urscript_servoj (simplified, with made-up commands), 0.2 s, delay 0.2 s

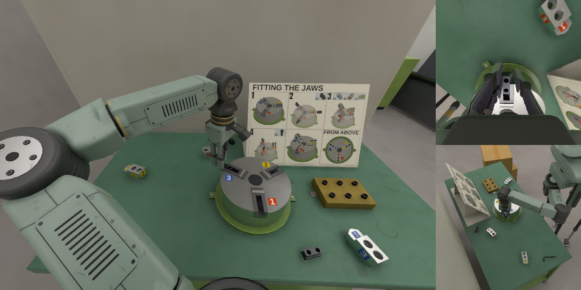R joints -76 113 75 113 63 96 68, 624 104 107, -2 2 -100, 94 -34 -3, 22. Torso joints 564. Base. Camera 238 21 486, 76 18 -63, 23 -97 0
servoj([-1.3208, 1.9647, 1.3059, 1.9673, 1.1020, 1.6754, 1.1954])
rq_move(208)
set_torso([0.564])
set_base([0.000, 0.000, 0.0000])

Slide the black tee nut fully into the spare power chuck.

servoj([-1.3645, 1.9486, 1.2894, 1.9851, 1.1077, 1.6581, 1.2007])
rq_move(215)
set_base([0.000, 0.000, -0.0014])
